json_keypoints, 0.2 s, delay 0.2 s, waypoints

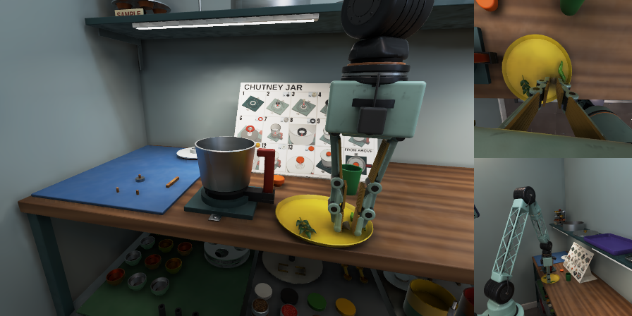R 470 -248 29, 0 0 -100, -96 -26 0, 19. Camera 416 180 266, 55 -78 -30, -81 -58 1
{"arm": {"points": [469.9, -248.2, 149.3, 488.7, -242.9, 29.3, 451.1, -253.2, 29.3]}}

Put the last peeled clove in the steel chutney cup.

{"arm": {"points": [469.7, -248.0, 148.8, 485.2, -243.7, 28.8, 454.3, -252.2, 28.8]}}
